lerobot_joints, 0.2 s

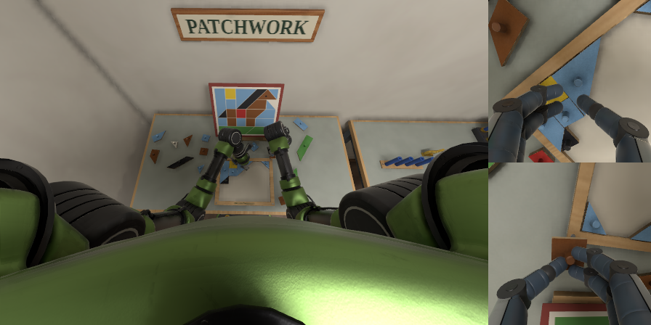R joints -13 -2 106 -33 -100 -96, 452 -178 872, 0 14 -99, -22 97 14, 2, tips 0 -11 145, 12 11 148, -12 5 145. L joints -27 1 100 34 -110 80, 396 10 863, 8 7 -99, -71 -69 -11, 15, tips 0 17 145, 12 -16 146, -12 -15 146. Torso joints 695. Base. Head -2 69. Camera 89 -3 1674, 36 -1 -93, -4 -100 0
{"right_j1.pos": -12.8, "right_j2.pos": -2.2, "right_j3.pos": 105.8, "right_j4.pos": -32.8, "right_j5.pos": -100.1, "right_j6.pos": -96.3, "right_grip.pos": 1, "right_thumb_x.pos": 0.0, "right_thumb_y.pos": -11.0, "right_thumb_z.pos": 144.9, "right_index_x.pos": 11.5, "right_index_y.pos": 10.8, "right_index_z.pos": 147.6, "right_middle_x.pos": -11.5, "right_middle_y.pos": 5.1, "right_middle_z.pos": 145.0, "left_j1.pos": -27.2, "left_j2.pos": 1.2, "left_j3.pos": 100.2, "left_j4.pos": 33.9, "left_j5.pos": -109.5, "left_j6.pos": 80.4, "left_grip.pos": 12, "left_thumb_x.pos": 0.0, "left_thumb_y.pos": 17.2, "left_thumb_z.pos": 145.2, "left_index_x.pos": 11.5, "left_index_y.pos": -16.1, "left_index_z.pos": 146.3, "left_middle_x.pos": -11.5, "left_middle_y.pos": -14.6, "left_middle_z.pos": 146.1, "t1.pos": 694.6, "forward.pos": 0.0, "left.pos": 0.0, "turn_left.pos": 0.0, "pan.pos": -2.1, "tilt.pos": 68.7}

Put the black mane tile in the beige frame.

{"right_j1.pos": -23.3, "right_j2.pos": -7.3, "right_j3.pos": 111.0, "right_j4.pos": -31.1, "right_j5.pos": -93.2, "right_j6.pos": -107.0, "right_grip.pos": 0, "right_thumb_x.pos": 0.0, "right_thumb_y.pos": -6.7, "right_thumb_z.pos": 143.4, "right_index_x.pos": 11.5, "right_index_y.pos": 3.8, "right_index_z.pos": 145.2, "right_middle_x.pos": -11.5, "right_middle_y.pos": 5.0, "right_middle_z.pos": 144.9, "left_j1.pos": -17.2, "left_j2.pos": -2.5, "left_j3.pos": 105.5, "left_j4.pos": 34.1, "left_j5.pos": -110.1, "left_j6.pos": 82.5, "left_grip.pos": 12, "left_thumb_x.pos": 0.0, "left_thumb_y.pos": 17.2, "left_thumb_z.pos": 145.2, "left_index_x.pos": 11.5, "left_index_y.pos": -16.0, "left_index_z.pos": 146.2, "left_middle_x.pos": -11.5, "left_middle_y.pos": -15.2, "left_middle_z.pos": 146.1, "t1.pos": 694.6, "forward.pos": 0.1, "left.pos": 0.0, "turn_left.pos": 0.0, "pan.pos": -2.1, "tilt.pos": 68.7}
